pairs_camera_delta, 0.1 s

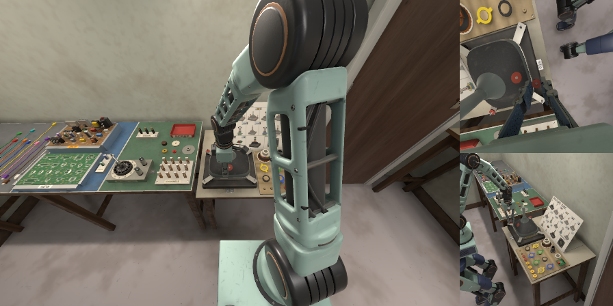R -20 83 720, 1 66 75, 2 75 -66, 22. Base. Camera 753, 0 -66 -75

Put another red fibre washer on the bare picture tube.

position x=-49 y=+5 z=+10 rotation rx=+0.1 ry=-0.3 rz=+0.2 grip=-4 | base forward=+0 left=+0 turn_left=+0.0
